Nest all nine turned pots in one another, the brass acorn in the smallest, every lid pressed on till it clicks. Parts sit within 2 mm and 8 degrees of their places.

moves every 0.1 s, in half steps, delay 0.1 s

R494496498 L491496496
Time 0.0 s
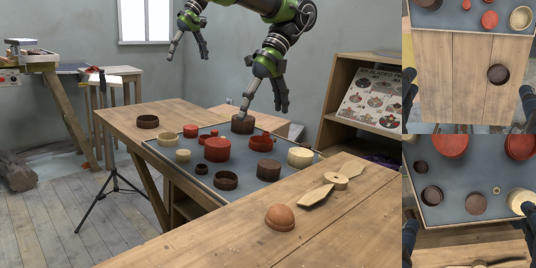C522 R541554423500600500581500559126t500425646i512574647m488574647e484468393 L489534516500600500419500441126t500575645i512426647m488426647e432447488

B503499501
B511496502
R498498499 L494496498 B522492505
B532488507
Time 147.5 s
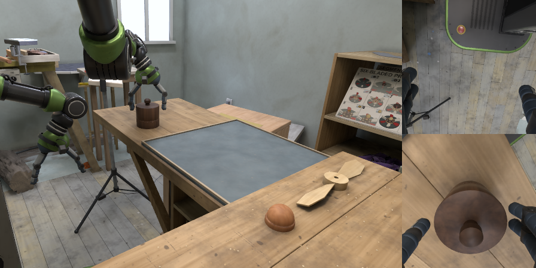C522 R453581514499600500401499488102t500440645i512558647m488559646e445526426 L387626458500600500422500438126t500575645i512426647m488426647e342530421

R500430487
R499418473
R500418458
R500434443499502502500
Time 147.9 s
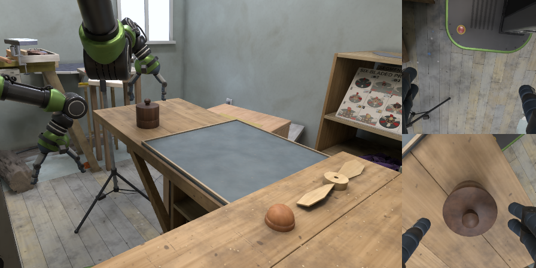C522 R453570512499600500401499489101t500440645i512558646m488558646e445527425 L387626458500600500422500438126t500575645i512426647m488426647e342530421

R499454436
R500476443
R501488456
R501496474
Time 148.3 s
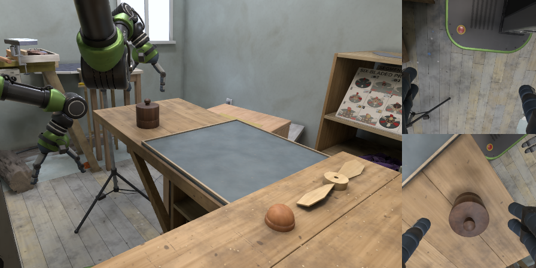C522 R453560502498600500401498490101t500441645i512558646m488558646e446531419 L387626458500600500422500438126t500575645i512426647m488426647e342530421

hold
hold
hold
hold
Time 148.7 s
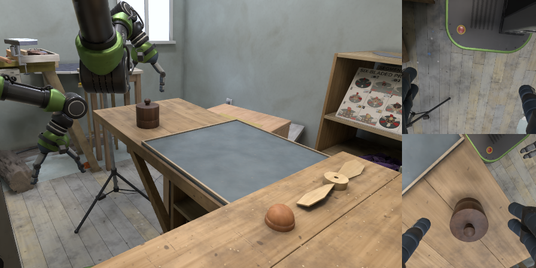C522 R453560499498600500401498490101t500441645i512558646m488558646e446532417 L387626458500600500422500438126t500575645i512426647m488426647e342530421

hold
hold
hold
hold
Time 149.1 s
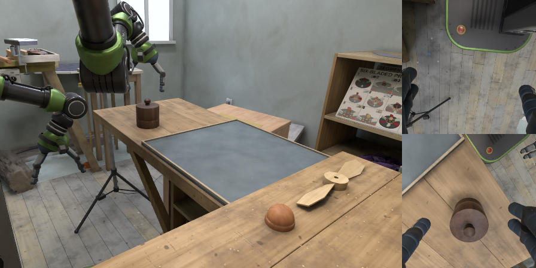C522 R453560499498600500401498490101t500441645i512558646m488558646e446532417 L387626458500600500422500438126t500575645i512426647m488426647e342530421

hold
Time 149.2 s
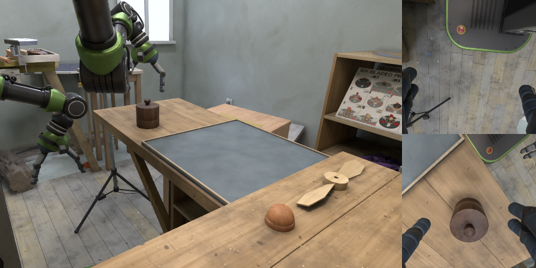C522 R453560499498600500401498490101t500441645i512558646m488558646e446532417 L387626458500600500422500438126t500575645i512426647m488426647e342530421

hold
hold
R499498497
done
